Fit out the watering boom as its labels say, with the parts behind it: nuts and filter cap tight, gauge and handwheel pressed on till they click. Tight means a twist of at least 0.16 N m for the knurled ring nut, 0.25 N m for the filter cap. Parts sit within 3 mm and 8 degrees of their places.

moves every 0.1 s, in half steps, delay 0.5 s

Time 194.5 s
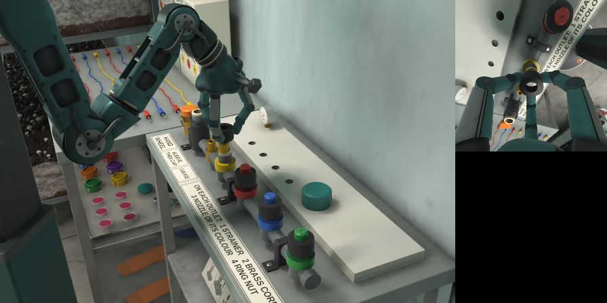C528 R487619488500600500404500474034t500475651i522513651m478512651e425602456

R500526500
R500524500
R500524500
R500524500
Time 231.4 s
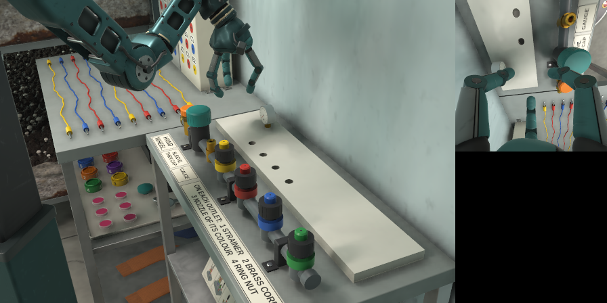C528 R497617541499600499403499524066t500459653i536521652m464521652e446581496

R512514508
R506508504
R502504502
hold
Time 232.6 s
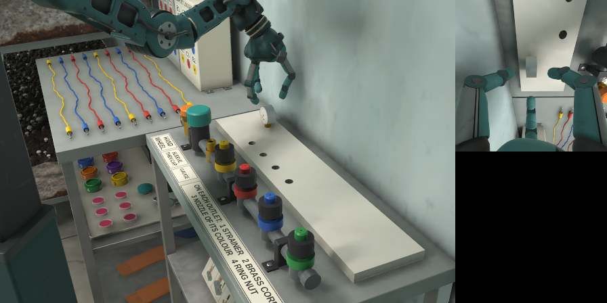C528 R513625550500600500401500515066t500459653i536521652m464521652e454570501

R500522500t500503500i498499500m502499500
R500522500i498499501m503499501
R498522500t500504499i494496499m506496499
R500516500t500517493i478487490m522487490
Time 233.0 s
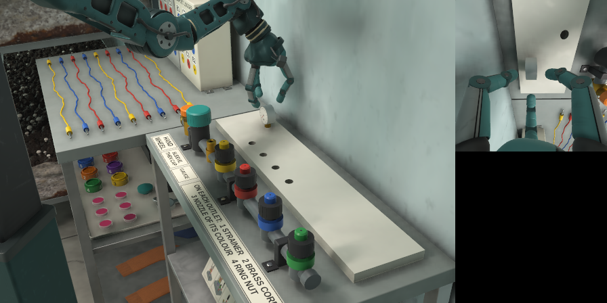C528 R513629550500600500401500515048t500469653i529517653m471516653e454570501

R500512500t500502499i498499499m502499499
Rt500493503i507504503m492505503
Rt500491503i509505504m488507505
Rt500495502m494504503
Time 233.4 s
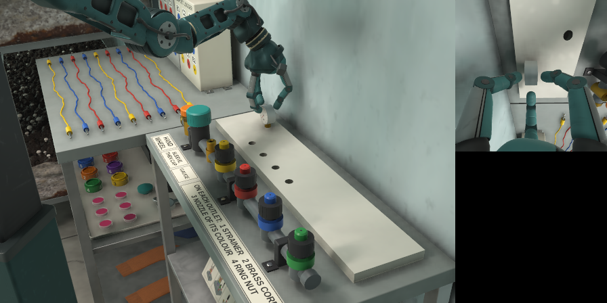C528 R513634550500600500401500515040t500472652i525514652m475514652e454570501

Rt500499501i502501501m498501501
Rt500503500i497498500m503498500
Rt500509500i492495500m508495500
Rt500506500i495497500m505497500
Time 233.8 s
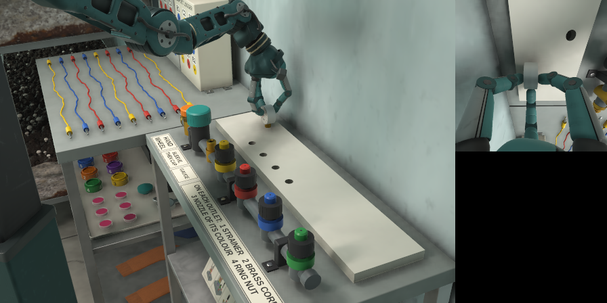C528 R512636550500600500401500515033t500474652i521512651m479512651e454570501

Rt500506500i495497500m506497500
Rt500505498i494497497m506497497
Rt500518491i478487487m522488487
Rt500528483i466480474m533481475
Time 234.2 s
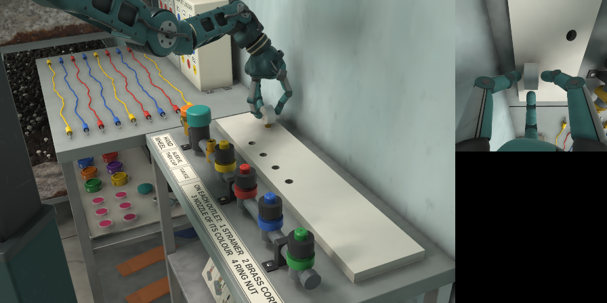C528 R513636550500600500401500515037t500473653i523513653m477513653e454570501

R500494500t500524486i471483479m527485481
R500486500t500521489i474485482m523487485
R500476500
R498472498i473484482
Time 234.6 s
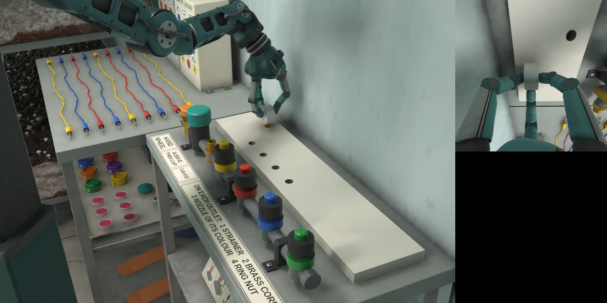C528 R513636550500600500401500515022t500480652i518510652m484509652e454570501

R490468490t500522488i472483480m524486483
R480466478t500525485i469481476m528484479
R464466462t500528483i466480473m530483476
R451470445t500529482i465479471m532482474
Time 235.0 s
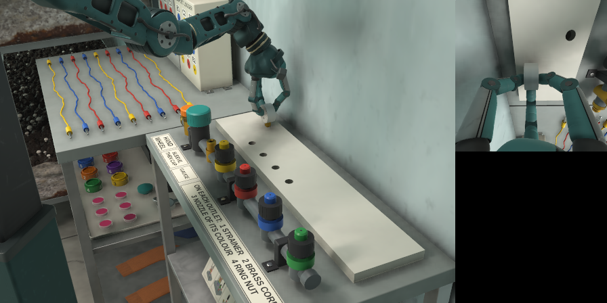C528 R513634550500600500401500516019t500482651i516509652m486508651e454570501

R439472433i465479471
R433470425i465479471m531482475
R431472423i465479471
R431474423
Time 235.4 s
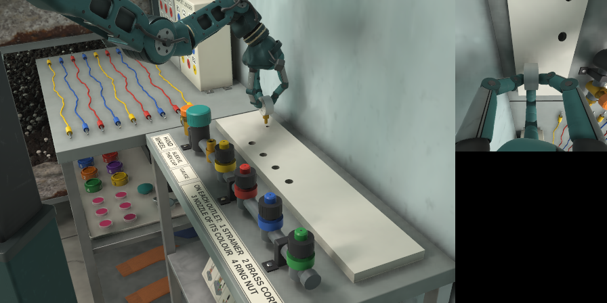C528 R510628547500600500401500516018t500482651i516509651m487508650e450577497

R435478427
R441480431
R449486441
R459490453
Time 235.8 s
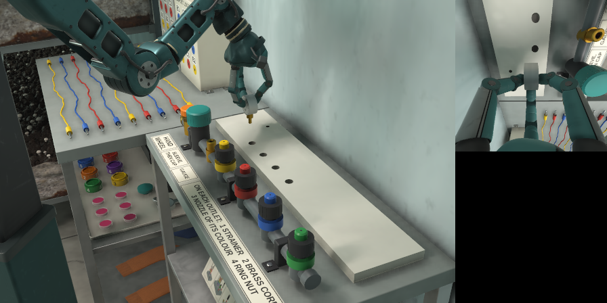C528 R497622533500600500401500516018t500482651i516509651m487508650e441589485

R470498466i465478471
R480502476i465478471
R488504486i466478471
R496504494i466478471
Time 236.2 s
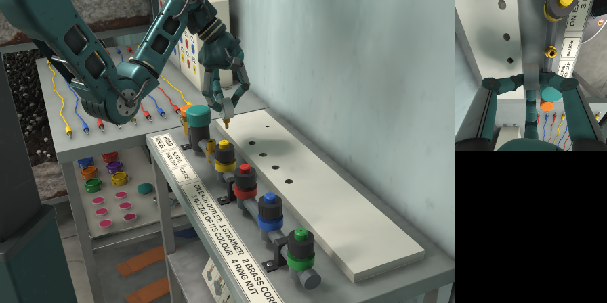C528 R484617518500600501401500515018t500482651i516509651m487508650e433596475

R500502500500502500500i466478472m530483476
Ri466478471
R500500500i466478471m531483476
Ri466478471
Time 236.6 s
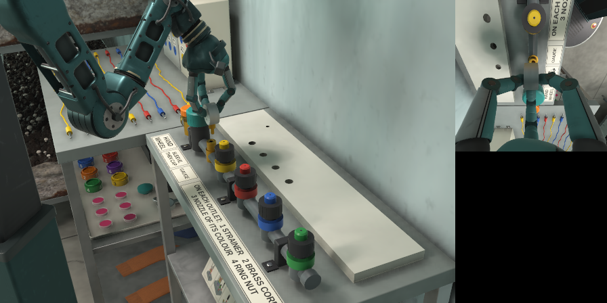C528 R478617511500600500401500515018t500482651i516509651m487508650e429599471

R500502500i466478471
R498508502500498500500i466478471
R498518502i466478471
R498520500i466478471
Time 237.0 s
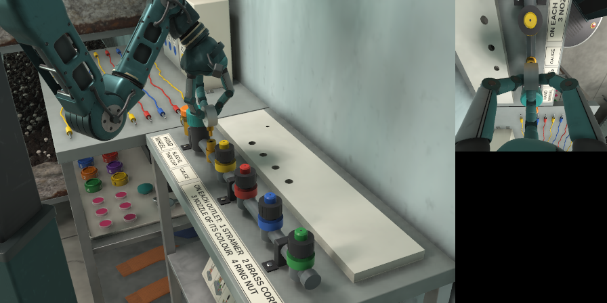C528 R478618511500600500401500516018t500482651i516509651m487508650e429599471

R500518500i466478471
R500512500i466478471
R500508500t501528482i466477471
Rt501528482i466477471
Ri466477471
